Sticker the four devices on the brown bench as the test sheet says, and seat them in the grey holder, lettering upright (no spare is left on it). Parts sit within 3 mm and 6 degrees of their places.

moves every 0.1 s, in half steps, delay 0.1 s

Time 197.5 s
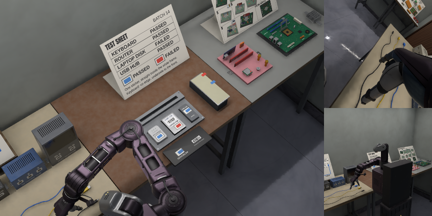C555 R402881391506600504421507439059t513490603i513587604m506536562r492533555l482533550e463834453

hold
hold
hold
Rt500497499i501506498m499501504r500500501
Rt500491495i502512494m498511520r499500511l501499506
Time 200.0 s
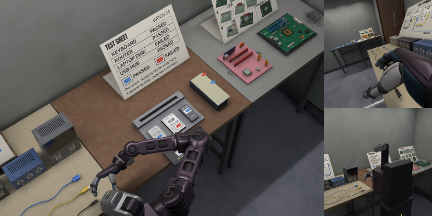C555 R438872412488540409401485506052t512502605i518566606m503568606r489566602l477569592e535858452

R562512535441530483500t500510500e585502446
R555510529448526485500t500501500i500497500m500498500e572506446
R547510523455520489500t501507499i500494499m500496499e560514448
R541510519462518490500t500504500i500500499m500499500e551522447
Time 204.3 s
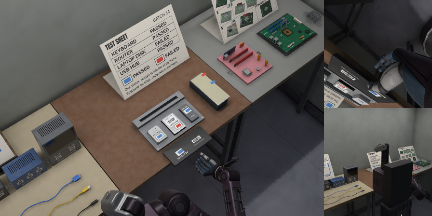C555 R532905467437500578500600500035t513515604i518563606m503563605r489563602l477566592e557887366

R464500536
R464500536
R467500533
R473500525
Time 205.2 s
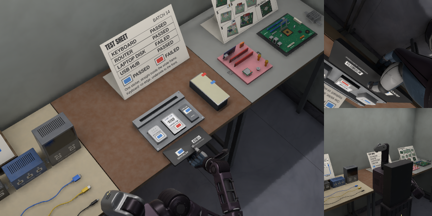C555 R524905476437500578500600500035t513515604i518563606m503563605r489563602l477566592e557890375

Rt500505500i500494500m500495500r500495500l500495500
hold
Rt500505500i500494500m500495500r500494500l500495500
R498500501502500499500t500504500i500494500m500495500r500494500l500495500
Rt500504500i500494500m500495500r500494500l500495500
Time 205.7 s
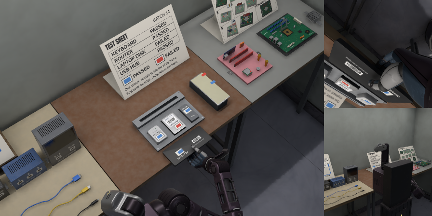C555 R524906476437500578500600500023t513521604i518556606m503557605r489557602l477560592e557890375

Rt500504500i500494500m500495500r500494500l500495500
R497498499t500504500i500493500m500495500r500494500l500495500
Rt500504500i500494500m500495500r500494500l500495500
Rt500504500i500498499m500495500r500494500l500495500
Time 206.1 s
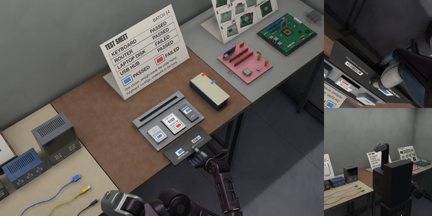C555 R524905476437500578500600500012t513525605i518549606m504550605r489549603l476553592e556890375

Rm500495500r500498499l500495500
Rt499500500m500495500r500500499l500495500
Rt500506498i500495499m500499499r501497499l500494500
Rt501514496i500491498m500498498r501498499
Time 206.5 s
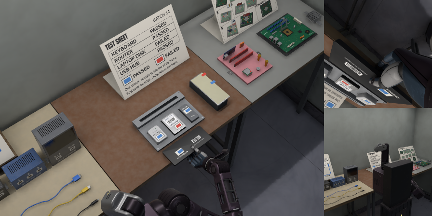C555 R524905476437500578500600501011t513524605i518549605m503548606r489549602l476547592e556890375

Rt502522492i499488496m500496497r501497499l501497500
Rt502523491m500495497r500497499
R498500501i499489496l501497499
Ri500488496
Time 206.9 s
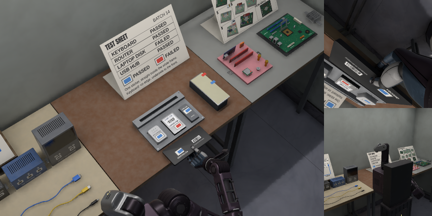C555 R523905476437500578500600501009t513526604i517548605m503548605r489548602l476546593e556890375

Rt502522492i500488495
Rl502497499
R498496501
R496480501
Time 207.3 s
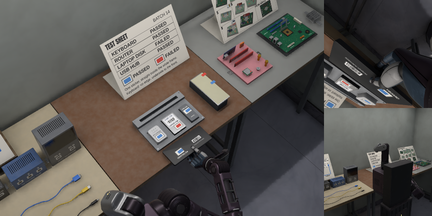C555 R524905476437500578500600501009t513526605i519547605m503548605r489547602l477546592e556890375

R494460502
R489432510
R482410520
R474396529i498486495m501496499l500499500
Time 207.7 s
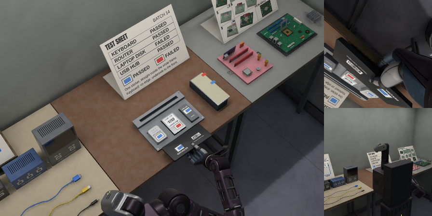C555 R522895478437500578500600500009t514527605i519548606m503548604r489547602l477544592e560887379

R470394534502496499500
R469394537507486495500
R471400538512476491500
R475408537520462486500
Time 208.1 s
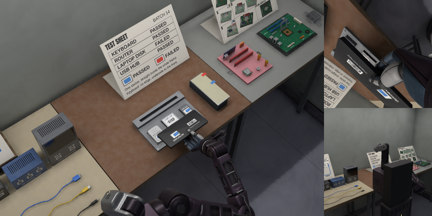C555 R517875484431500573503600504009t514527605i517549606m504548605r489547602l477544592e565880394

R479422535525454482500
R481440535529448479500
R480456533530448478500e510450556
R480472533532450478500t500521492i499485493e509448548
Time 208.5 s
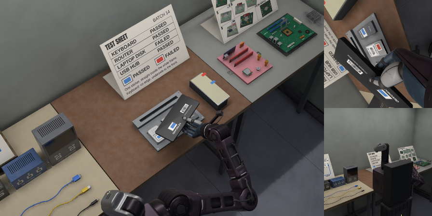C555 R512862491410500544513596525009t514527605i517549606m504548605r489547602l477544592e567871407

R481482530534452477500e504456545
R481488530534452477500e494468547
R481490528536452476500
R481490528536454476500
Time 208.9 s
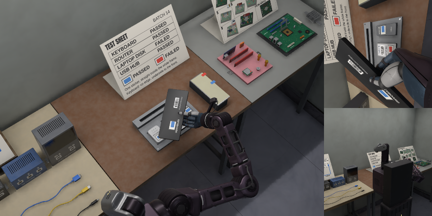C555 R509861495402507518515587547008t513527604i515549605m504548605r489546602l477544592e566864415

R481490528538454476500
R480490527538456476500
R480490527539456473500
R479490525539458473500
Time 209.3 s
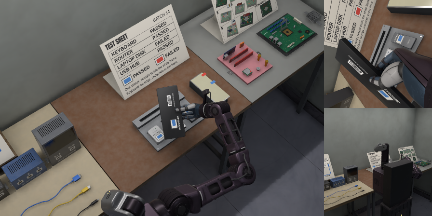C555 R506860500403522492510570570008t513527604i515549605m504548605r489546602l477544592e564857425

R479488525539458473500t500520492i501484494l499500500
R479488525539460473500
R479488525541460472500
R478488523540460470500
